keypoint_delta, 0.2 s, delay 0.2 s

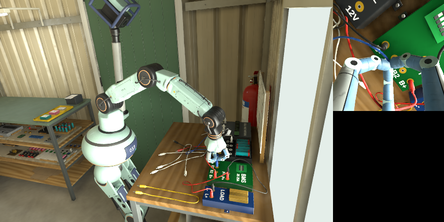R 175 639 877, 7 98 20, 13 19 -97, 0, tips 0 -4 133, 10 5 133, -7 4 132. Base. Camera 711, -4 39 92, 100 9 0

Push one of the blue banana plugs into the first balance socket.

R504507507491504489492503480t500505497i494497496m506497497 B500500500
